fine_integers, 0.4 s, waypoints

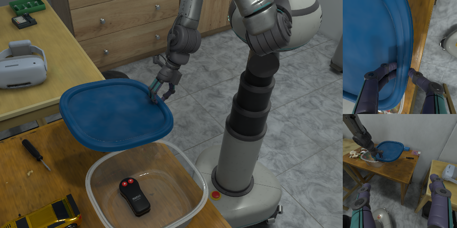R 278 -61 345, 33 85 -41, 94 -33 6, 83, tips 0 -50 96, 8 49 97, -8 49 97. L 263 304 170, 30 29 -91, -65 -64 -42, 14, tips 0 17 95, 8 -9 97, -8 -9 97. Camera 92 963 760, 14 -71 -69, -97 -23 3
27773,-6071,34545,-18031,-13268,-12202,8320,0,-4983,9610,760,4899,9687,-760,4899,9687,26337,30373,16959,-25262,10523,-2293,1421,0,1655,9504,760,-897,9666,-760,-895,9669

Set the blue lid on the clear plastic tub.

27777,-6060,34555,-18033,-13271,-12205,8320,0,-4982,9610,760,4898,9687,-760,4898,9687,23864,33186,16811,-25230,10510,-2264,14,0,-349,8582,760,807,8767,-760,808,8772
